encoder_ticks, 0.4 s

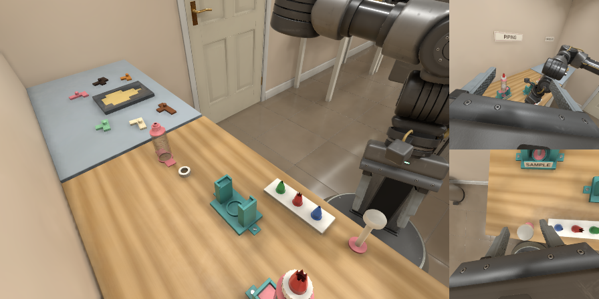R joints 98 13 -97 109 -80 -17 -2, 543 -60 147, 39 9 -92, 14 -99 -4, 62. L joints 70 54 -29 140 -49 -10 -71, 471 137 459, 53 -84 -7, -84 -53 -9, 110. Torso joints 763. Base. Camera 903 -94 536, -54 -52 -67, -66 75 -6
3169,2199,948,3288,1141,1851,2021,62,2845,2666,1718,3635,1487,1936,1241,110,763,0,0,2048

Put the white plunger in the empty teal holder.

3179,2165,918,3246,1153,1883,2001,62,2841,2667,1719,3635,1490,1937,1238,110,763,0,0,2048
